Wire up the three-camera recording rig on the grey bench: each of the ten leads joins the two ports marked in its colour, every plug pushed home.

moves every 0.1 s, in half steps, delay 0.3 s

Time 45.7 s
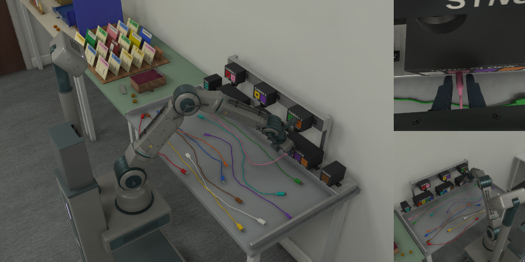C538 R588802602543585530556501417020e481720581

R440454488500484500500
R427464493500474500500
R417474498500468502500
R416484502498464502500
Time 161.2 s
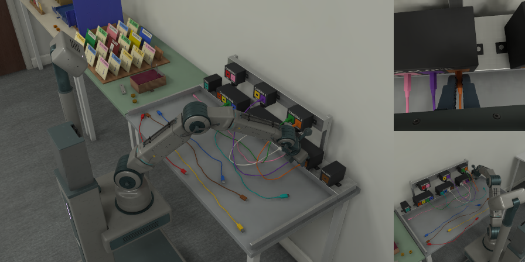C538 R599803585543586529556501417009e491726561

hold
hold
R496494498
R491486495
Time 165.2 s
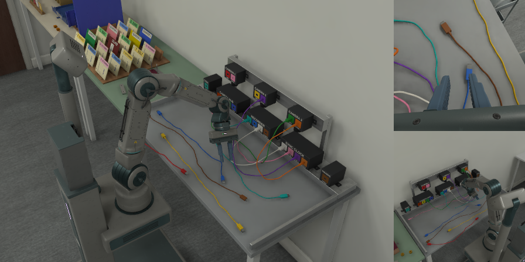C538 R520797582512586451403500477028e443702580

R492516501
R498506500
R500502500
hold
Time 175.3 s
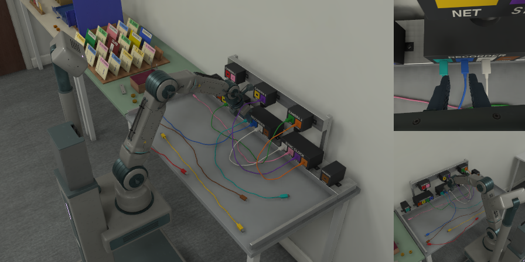C538 R546792652539587530559501420029e458708586

R417484530500464502500
R416488528500464502500
R418490524500464500500
R416492525500464500500
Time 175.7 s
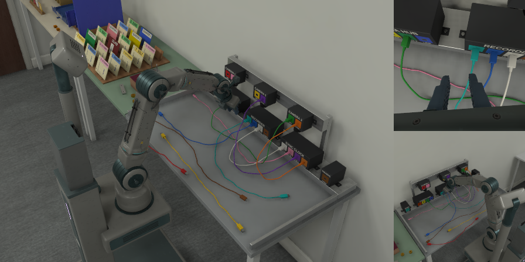C538 R532787658533587537575500434029e451704581

R416494525500462502500
R416496523500462502500
R416498521500464502500
R414500523502464500500
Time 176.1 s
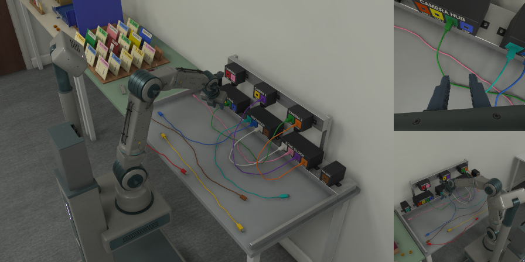C538 R512784664521587545591500458029e445702577

R414504523502464500500
R416506525500464500500
R416508525500462502500
R416512527500462502500
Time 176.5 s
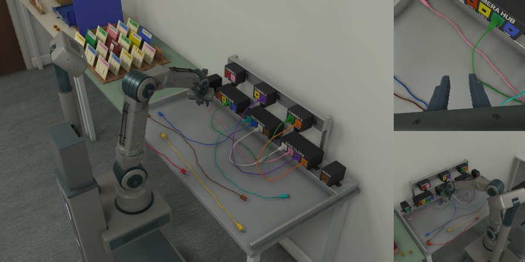C538 R494784669508587549599500484029e440700576

R416518528500464502500
R421524530500464500500
R425530532500462500500
R429536533500462500500
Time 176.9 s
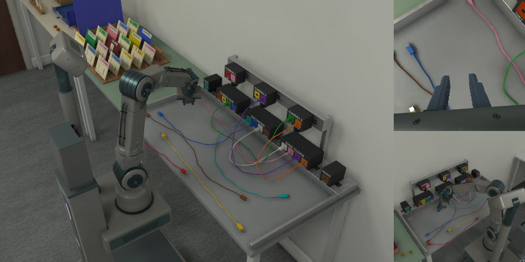C538 R477785674495587550599500510029e438700576

R433542537500464500500
R435546537500466500500
R443548534500470502500e533520545
R453548531502478502500
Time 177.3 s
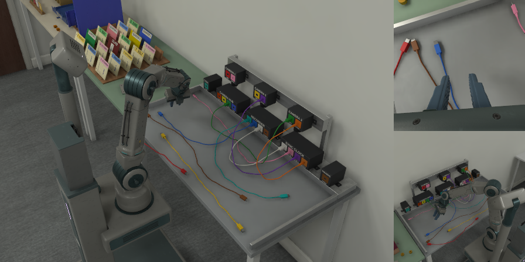C538 R461792680482587546593500536029e442701580

R468538523502486500500
R479526514
R491514507500498500500
R496506502
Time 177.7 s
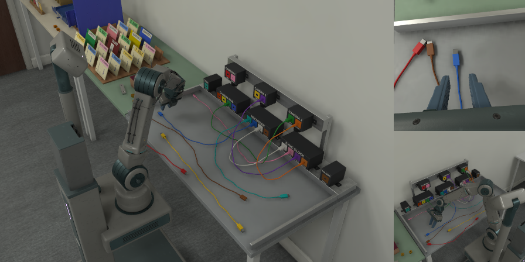C538 R449801687472587542583500555029e449706589

hold
hold
R498506504
R495514509500502500500
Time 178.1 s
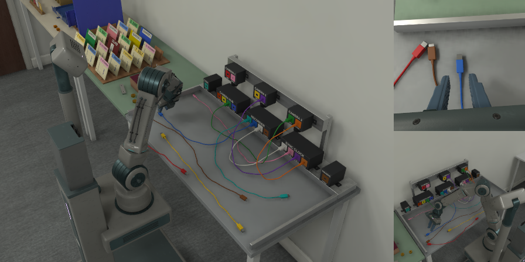C538 R446805689471587541582500558029e451707592

R489524515
R488530519500504500500
R490532519
R489530515
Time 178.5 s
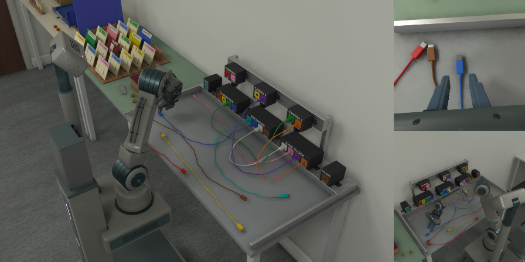C538 R445806690471586541582500557029e451708593

R491526511
R495522509
R498514504
R498508502
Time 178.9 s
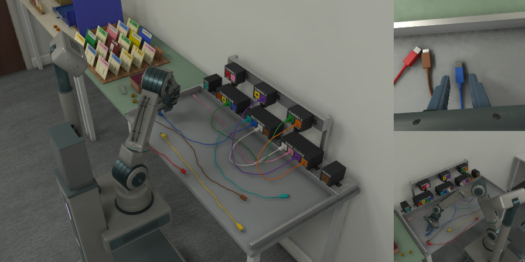C538 R443813694472586542583500556029e453710599

R498506500
hold
hold
R500502500498500500472
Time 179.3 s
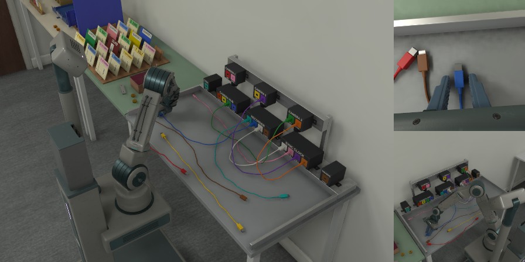C538 R442816695472586542583500556029e454712601

hold
R500502498500500500500
hold
hold
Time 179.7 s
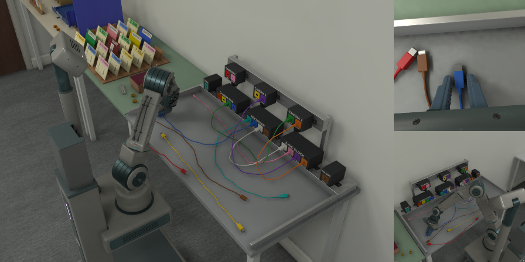C538 R442816695472587541583500556013e454712601

hold
R500494498
R502486498498502500500
R506466495500506500500
R511448493500512500500
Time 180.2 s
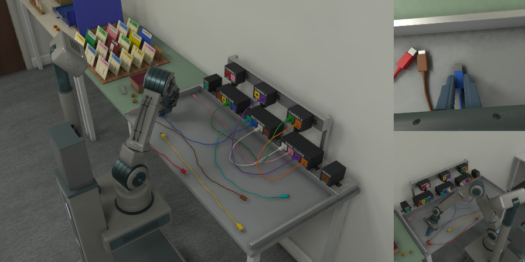C538 R442816695472586542583500556013e455712601

R521434490500522500500
R531432489500530498500
R539436486500536498500
R549442485500538500500
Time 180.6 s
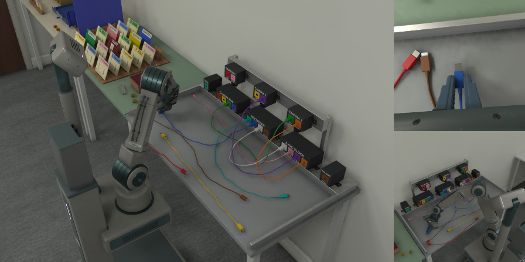C538 R443812694473587542585500553013e451709597

R557452484500538500500
R563458484498538500500
R565466485498538498500
R569472485500538498500
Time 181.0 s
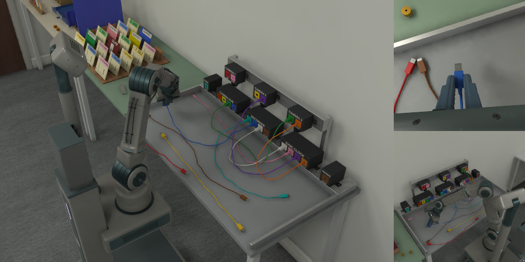C538 R450798692484587547594500533013e442704589

R571478485500540498500
R571480485500540500500
R573486487498538500500
R575492486498538498500
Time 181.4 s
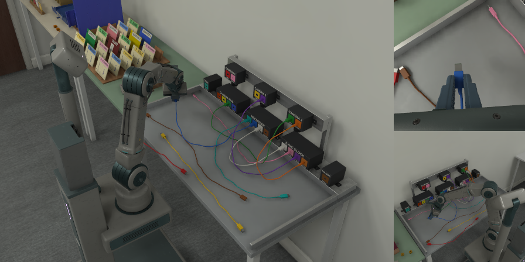C538 R464789688499587549600500503013e438702585

R575498486500538498500
R575500488500538498500
R577504488500538500500
R575508488500540500500
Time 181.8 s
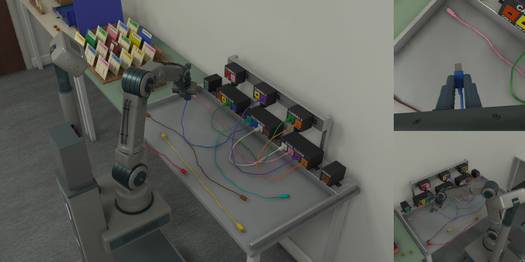C538 R480786685512587547597500475013e438702584

R573512489500540500500
R574514493498538498500
R574522493498538498500
R572526495500538498500
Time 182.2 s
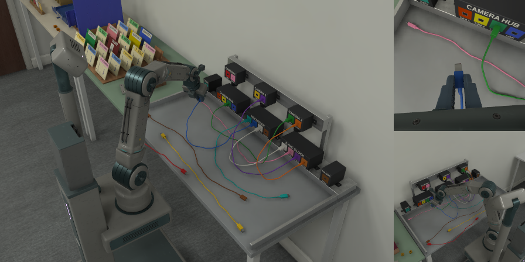C538 R495787683524587542586500449013e441703588

R568534497500536500500
R564540500500532500500
R555546503500522500500
R543544506500512498500
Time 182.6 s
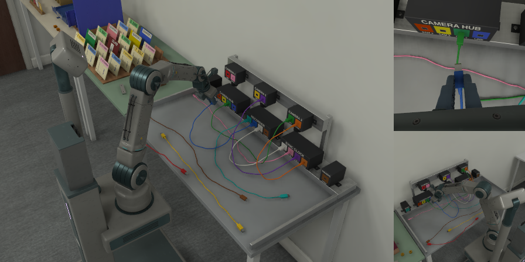C538 R511791682535588533569499428013e444706596

R531534507
R517522506
R508510501
R502504502
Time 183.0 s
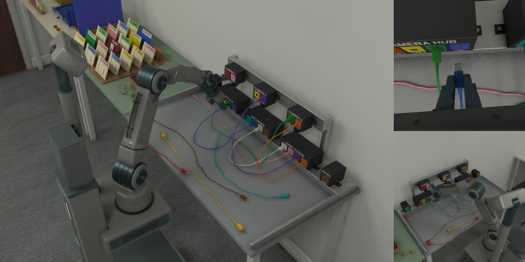C538 R522800682540588526556499417013e450712605

R500500502
hold
hold
hold
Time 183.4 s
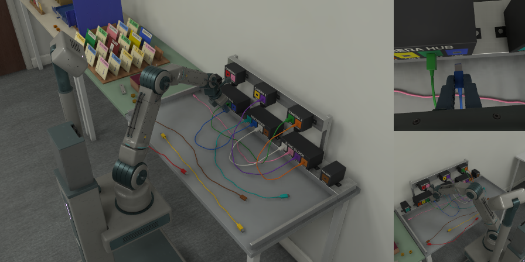C538 R525803683541588526556499417013e452714607

hold
R504500502
R509500505502502502500
R513500507
R513498509502502502500
R511498509502502500500
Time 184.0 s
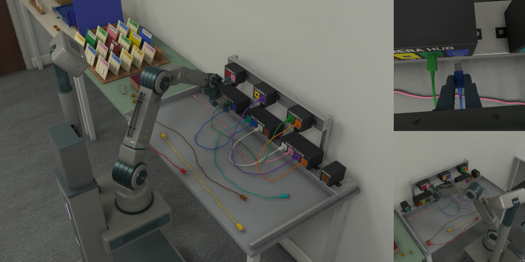C538 R525803684541588526556499417013e452714607

R513498507
R515500507
R515502509
R515502511
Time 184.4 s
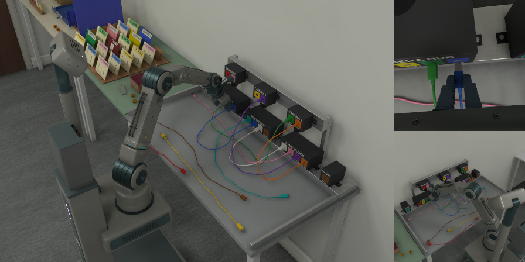C538 R528803686540587527554501416013e454715608

R515500511
R513500505
hold
hold
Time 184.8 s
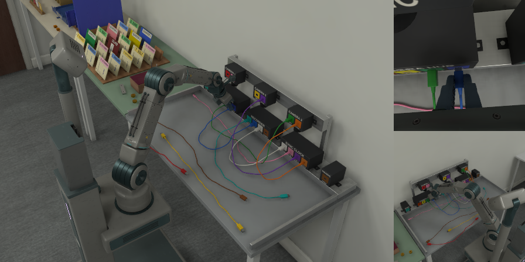C538 R530803687540588527554501416013e455717609

R517504508
R523506514
R523506512
R517504508
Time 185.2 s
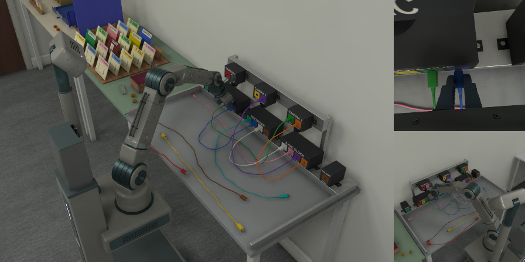C538 R530803687539588526554501416013e456717610

R510502503
R502500500
R502500498
R502500498
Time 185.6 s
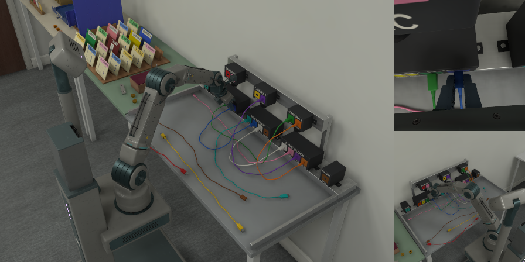C538 R531803688539588526554501416013e457718610

hold
R502500500
R502500500500500500510
hold
hold
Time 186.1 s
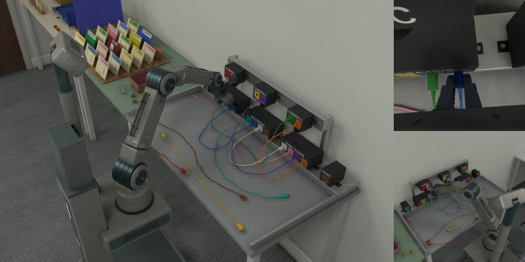C538 R531803688540588527554501416013e456717610

hold
R498498498
R496494496
R493484495
R487470493
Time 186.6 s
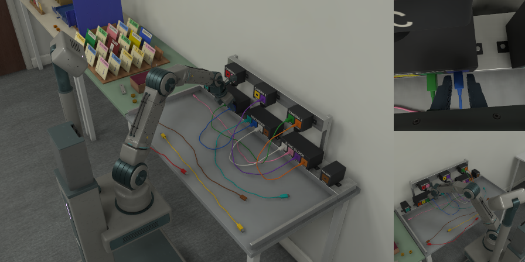C538 R531803688540588527554501416023e456717610

R479458490500498500503
R471452495500492500500
R466452503500484500500
R463462516500476500500
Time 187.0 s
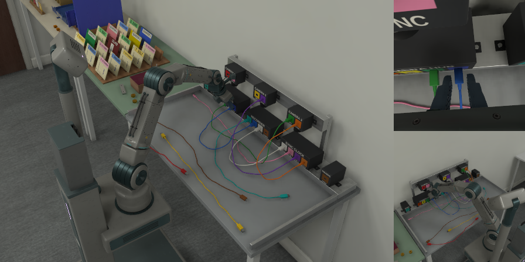C538 R529799686540588527554501416025e455716608

R464474526500468500500
R465484532500464500500
R465488536500462500500
R468490537500462500500
